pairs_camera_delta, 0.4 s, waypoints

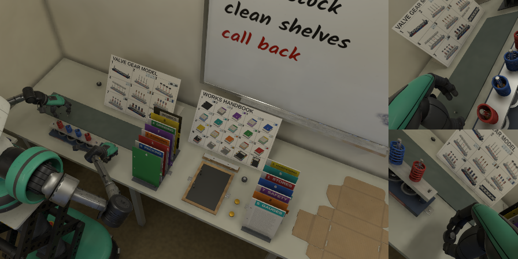R -425 139 1762, -3 59 81, 30 -76 57, 22, tips 15 26 125, 24 63 125, 6 63 126, -10 42 56, -22 42 51. L -693 -84 1875, -2 60 80, -82 45 -36, 41, tips 15 -19 125, 24 -74 125, 6 -74 125, -10 -40 66, -21 -39 60. Base. Camera 1576, 3 -60 -80

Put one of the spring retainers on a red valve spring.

R: position x=-60 y=-81 z=-12 rotation rx=+0.3 ry=-7.6 rz=-8.6 grip=-15 thumb thumb_x=+1 thumb_y=+13 thumb_z=-3 index index_x=-1 index_y=-6 index_z=-2 middle middle_x=+1 middle_y=-7 middle_z=-2 ring ring_x=+0 ring_y=+0 ring_z=+0 little little_x=+1 little_y=-1 little_z=+0 | L: position x=+0 y=+0 z=+0 grip=-1 thumb thumb_x=+0 thumb_y=-1 thumb_z=+0 index index_x=+0 index_y=+0 index_z=+0 middle middle_x=+0 middle_y=+0 middle_z=+0 ring ring_x=+0 ring_y=+0 ring_z=+0 little little_x=+0 little_y=+0 little_z=+0 | base forward=+0 left=+0 turn_left=+0.0
